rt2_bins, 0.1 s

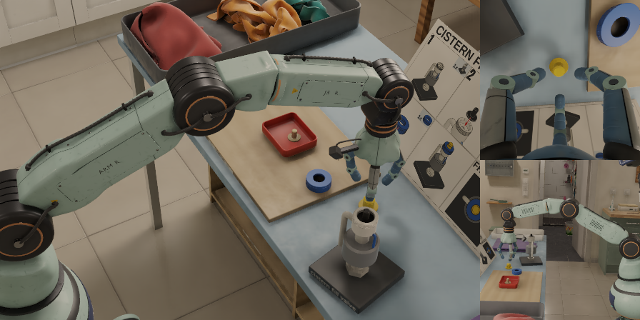R 633 -81 73, 0 0 -100, 56 83 0, 50, tips 0 -33 146, 29 17 147, -29 17 147. Base. Camera -10 -906 1131, 28 66 -70, 91 -40 -1

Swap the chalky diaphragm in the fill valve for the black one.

0 128 128 127 128 128 128 165 128 128 128 128 128 128 128 128 128 128 128 128
